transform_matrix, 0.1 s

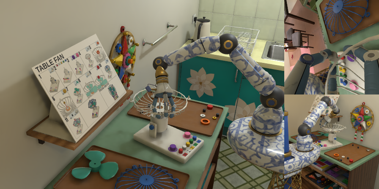R 499 267 240, -37 60 -71, 37 -61 -70, 37, tips 0 -9 148, 28 20 146, -29 20 147. Base. Camera 114 1444 1007, 35 -81 -47, -91 -41 2
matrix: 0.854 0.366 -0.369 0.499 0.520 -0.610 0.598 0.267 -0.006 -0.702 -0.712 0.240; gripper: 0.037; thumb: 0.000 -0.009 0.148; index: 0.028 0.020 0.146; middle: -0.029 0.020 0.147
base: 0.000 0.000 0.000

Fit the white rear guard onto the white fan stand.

matrix: 0.855 0.370 -0.364 0.498 0.519 -0.616 0.593 0.267 -0.005 -0.696 -0.718 0.227; gripper: 0.022; thumb: 0.000 0.013 0.135; index: 0.029 0.005 0.144; middle: -0.029 0.004 0.145
